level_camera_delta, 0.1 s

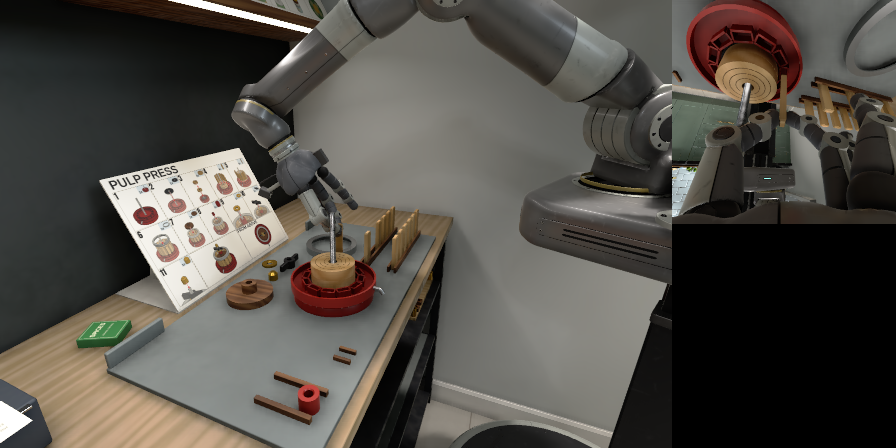R -7 279 744, 53 85 -5, 15 -4 99, 3, tips 0 -16 175, 30 95 176, 0 10 177, -30 95 176. Base. Camera 429, -1 35 94, 100 2 0

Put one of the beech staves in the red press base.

R500506501500500500497t500513495i500500500m500480490r500500500 B500500500
